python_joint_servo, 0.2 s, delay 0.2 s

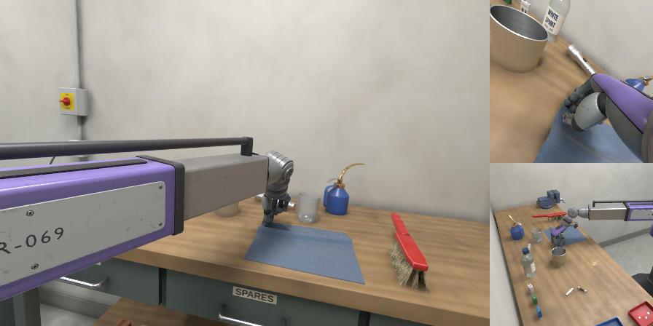R joints 24 90 206 21 -55 -27, 802 -250 16, 6 7 -100, 100 -4 6, 7, tips 16 34 122, 24 59 122, 6 53 123, -9 31 78, -19 32 70. Torso joints 583. Camera 70 -331 310, 96 22 -16, 23 -97 7
arm.servo_j([0.412, 1.577, 0.206, 0.364, -0.955, -0.466])
arm.gripper.move(0.007)
arm.move_thumb(0.016, 0.034, 0.122)
arm.move_index(0.024, 0.059, 0.122)
arm.move_middle(0.006, 0.053, 0.123)
arm.move_ring(-0.009, 0.031, 0.078)
arm.move_little(-0.019, 0.032, 0.070)
torso.move(0.583)

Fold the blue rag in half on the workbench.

arm.servo_j([0.412, 1.573, 0.205, 0.366, -0.950, -0.469])
arm.gripper.move(0.000)
arm.move_thumb(0.015, 0.039, 0.122)
arm.move_index(0.024, 0.055, 0.121)
arm.move_middle(0.006, 0.047, 0.122)
arm.move_little(-0.018, 0.032, 0.071)
